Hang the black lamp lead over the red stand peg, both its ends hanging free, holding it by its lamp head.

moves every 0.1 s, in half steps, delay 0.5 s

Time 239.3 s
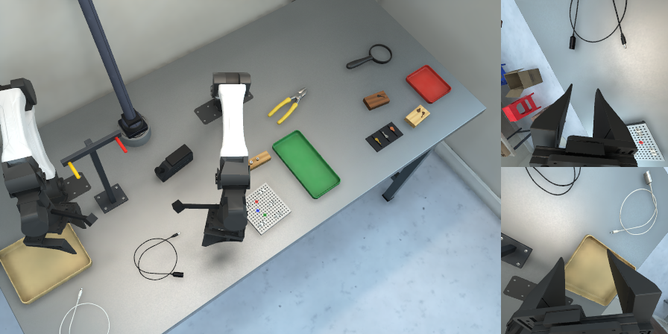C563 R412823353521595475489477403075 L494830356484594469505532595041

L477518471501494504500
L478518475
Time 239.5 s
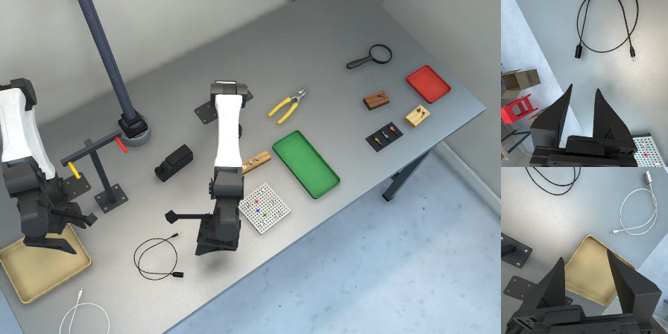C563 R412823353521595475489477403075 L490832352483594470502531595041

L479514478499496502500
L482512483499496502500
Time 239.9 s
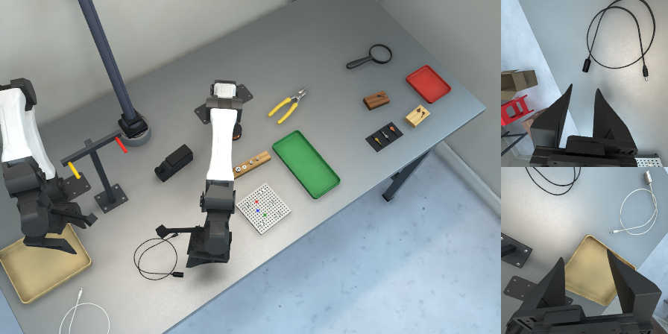C563 R412823353521595475489477403075 L484836345481594470497530595041

L491508487499498502500
L492508490499498502500
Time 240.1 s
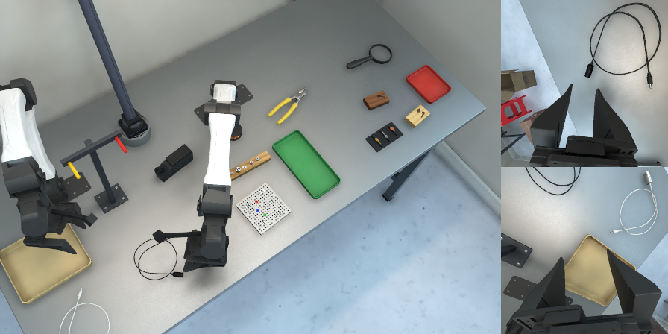C563 R412823353521595475489477403075 L483837342481593470496530595041

L492504492
hold
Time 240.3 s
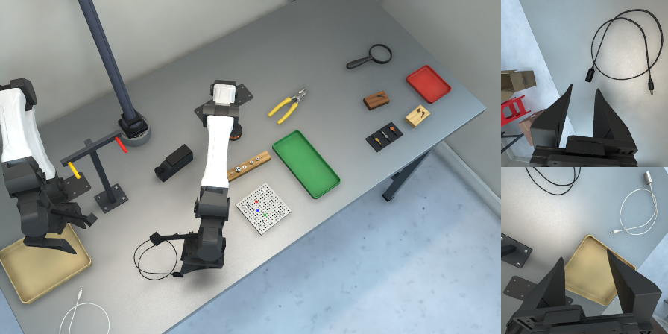C563 R412823353521595475489477403075 L481837342481593470495530595041

hold
L497506497500498500493
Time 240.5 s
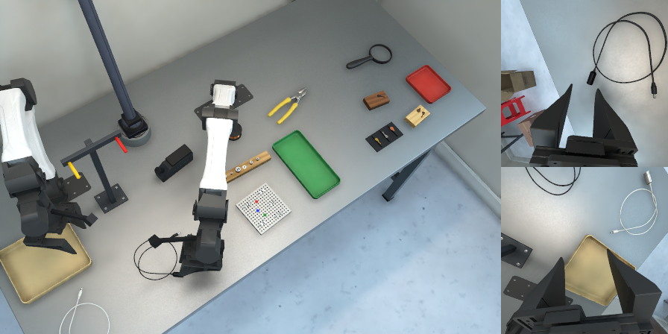C563 R412823353521595475489477403075 L481838340481593470494530595041

L498512499
L499522504504500501500
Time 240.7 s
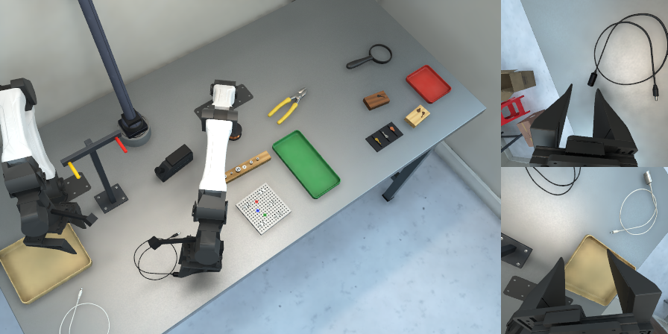C563 R412823353521595475489477403075 L480838340480593469493530595041

L498534508
L497532505506500502500
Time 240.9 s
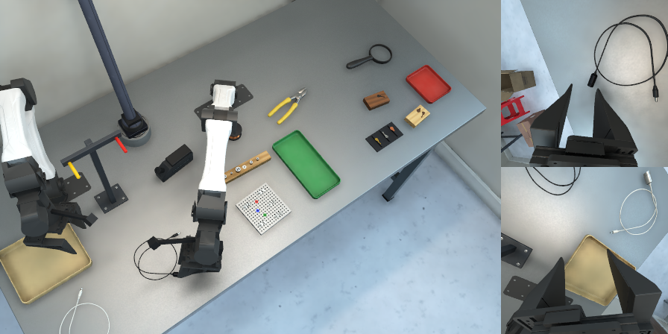C563 R412823353521595475489477403075 L480838339480593469493530595041

L497536505508500502500
L496532501506500502500
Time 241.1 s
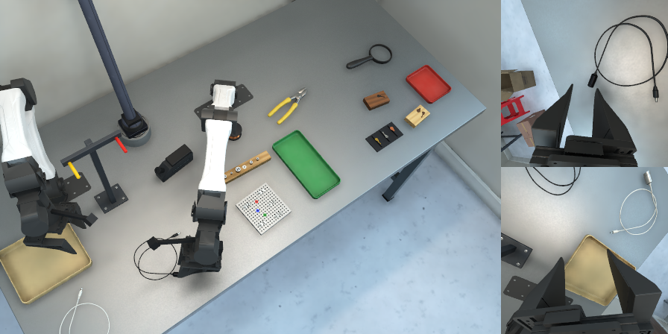C563 R412823353521595475489477403075 L480838339481593468492531595034

L496530501506500502500
L498528499
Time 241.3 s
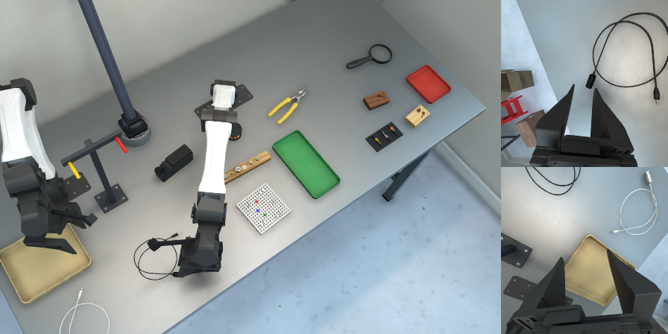C563 R412823353521595475489477403075 L480842340480593470492529595034

L499524498504500501500
L501522498
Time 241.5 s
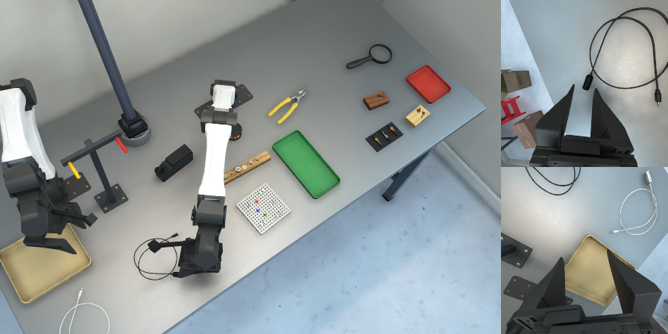C563 R412823353521595475489477403075 L480845340480594472492527596034

L499518498504498501500
L498522499
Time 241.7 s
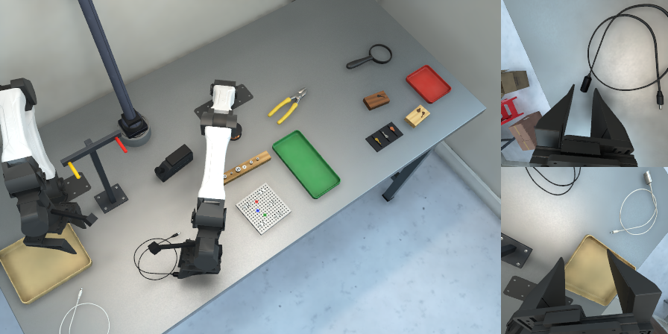C563 R412823353521595475489477403075 L480848340480594474492525597034

hold
hold
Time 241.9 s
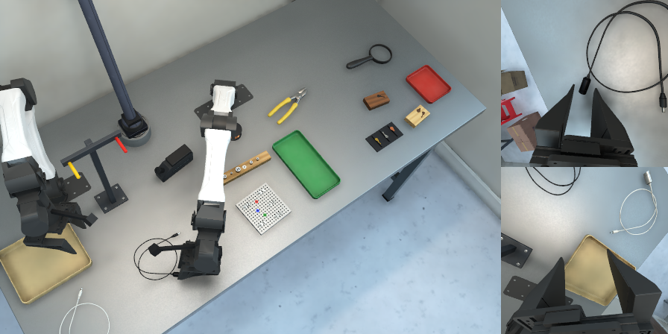C563 R412823353521595475489477403075 L479849340480595475492524597034

L498528499
L498534499504500501487
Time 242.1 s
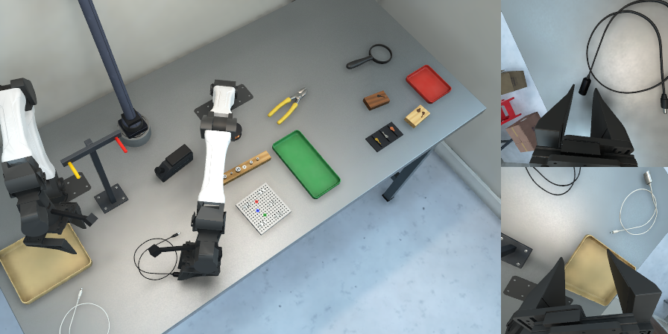C563 R412823353521595475489477403075 L479849340480595475492524597034

L496536501
L496536499
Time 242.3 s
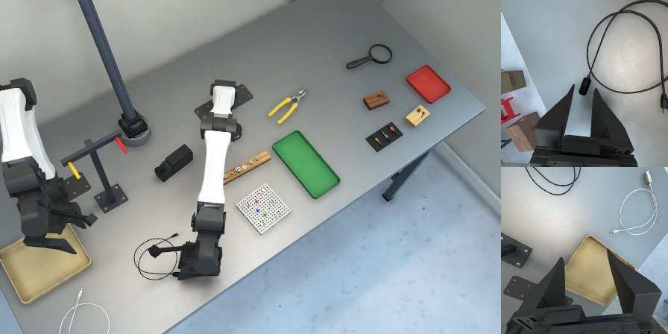C563 R412823353521595475489477403075 L480849340480595475492524597034

hold
L496534499502500499479
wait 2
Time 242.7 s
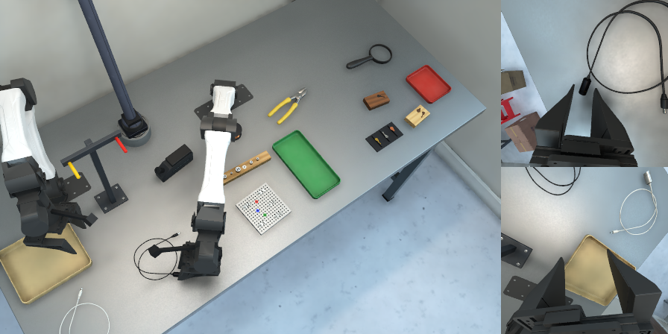C563 R412823353521595475489477403075 L480850340479595476492523597021

hold
hold
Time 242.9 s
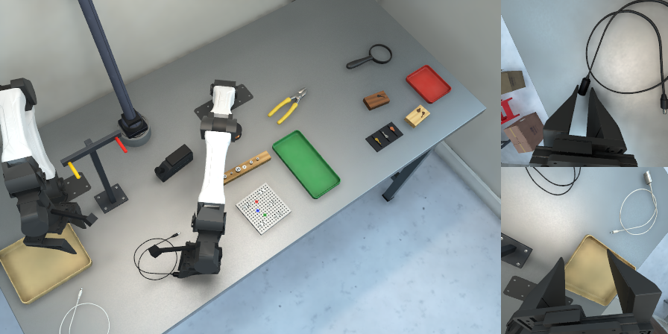C563 R412823353521595475489477403075 L480850340479595476492523597021

hold
L498512506501502496500
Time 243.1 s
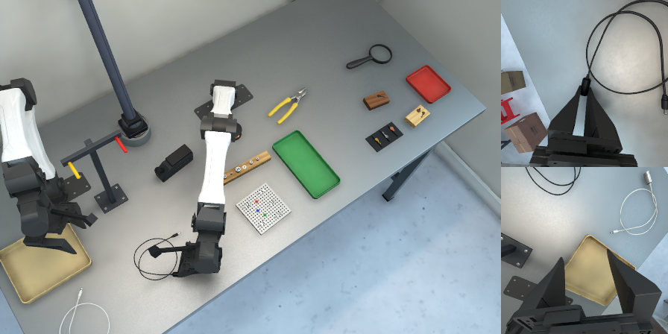C563 R412823353521595475489477403075 L479850340479595475492524597013

L498486508494504490500
L495452511489506487500
L488418513485506486500
L485386510479508486500
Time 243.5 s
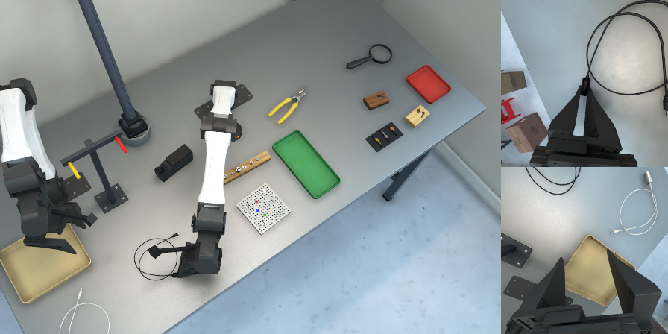C563 R412823353521595475489477403075 L479850339479594475492524597013

L484368514475508485500
L483360516473508484500
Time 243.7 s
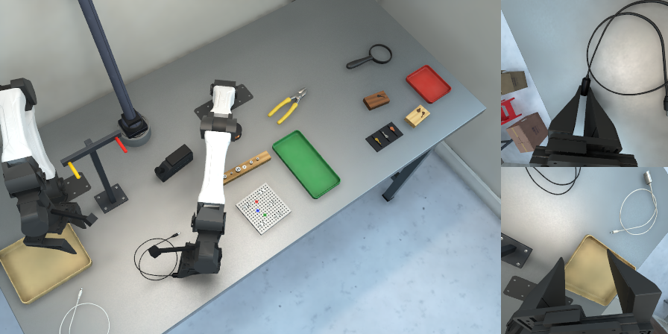C563 R412823353521595475489477403075 L479849339481594472494527596013

L484364522475508485500
L484366522473508486500
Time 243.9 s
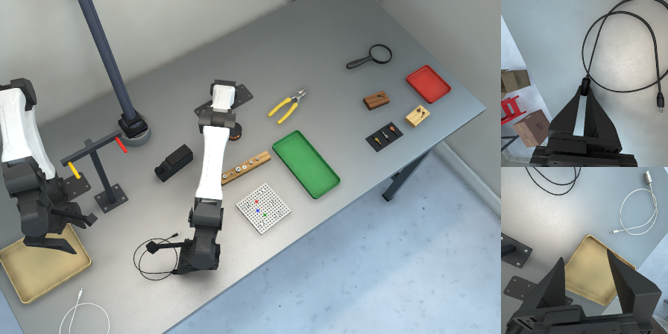C563 R412823353521595475489477403075 L478843340485594468497531595013

L483368524472508488500
L481364526470508490500
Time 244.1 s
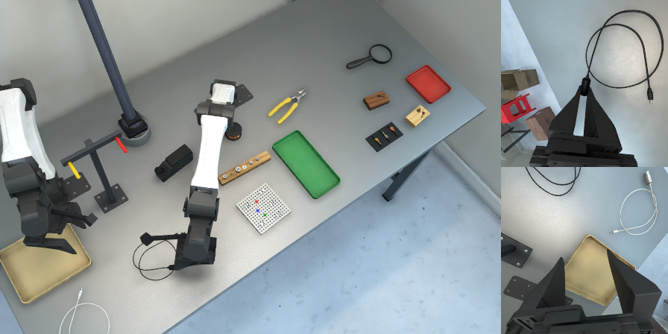C563 R412823353521595475489477403075 L477834341487592463500537593013

L478362527467508491500
L479362532467506493500
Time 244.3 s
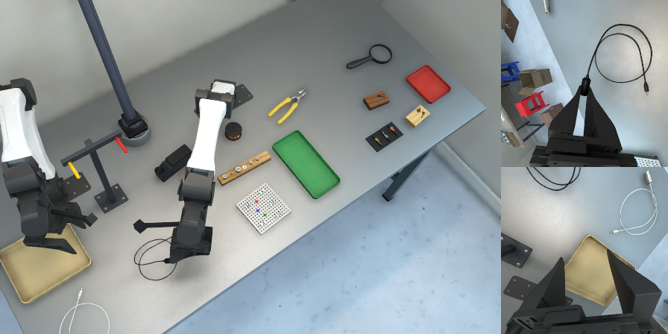C563 R412823353521595475489477403075 L475817342491588453506548588013

L478366534466506495500
L476366537464508494500
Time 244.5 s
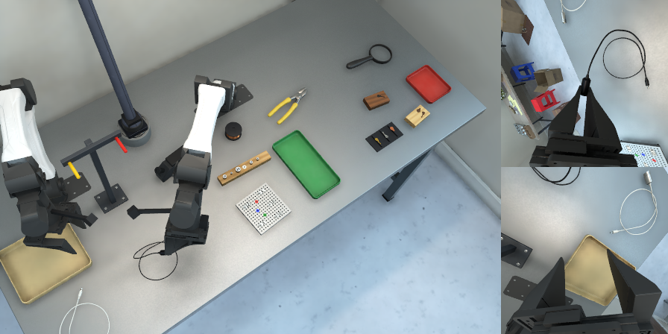C563 R412823353521595475489477403075 L473806344493583445510555583013

L473364540463510492500
L470362542459512491500
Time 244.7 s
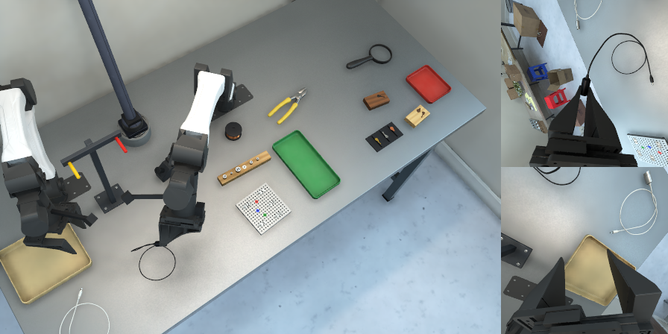C563 R412823353521595475489477403075 L471796346494579439513561578013

L469362545458514489500
L466364549457516490500
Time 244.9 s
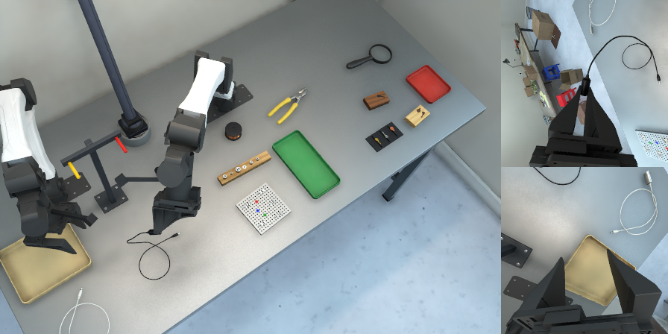C563 R412823353521595475489477403075 L469784349494572431515569571013

L465364553455516490500
L463370554456514492500
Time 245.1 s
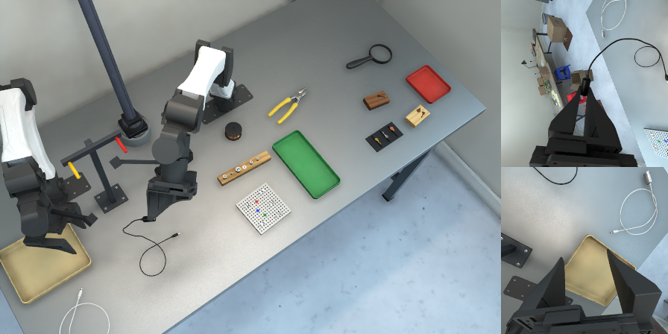C563 R412823353521595475489477403075 L466770353492562422520578560013

L460374557456514494500
L454380562457516497500
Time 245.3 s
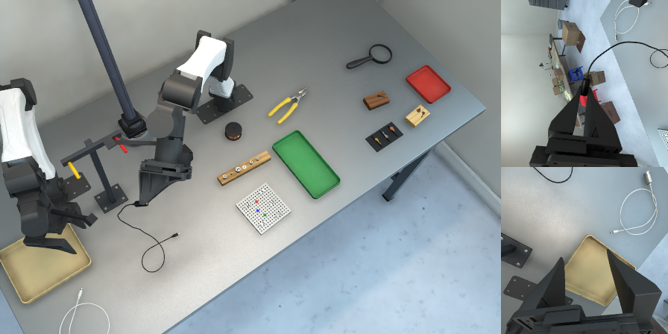C563 R412823353521595475489477403075 L463758357490552415525584548013

L453386568459516497500
L450396571463518500500
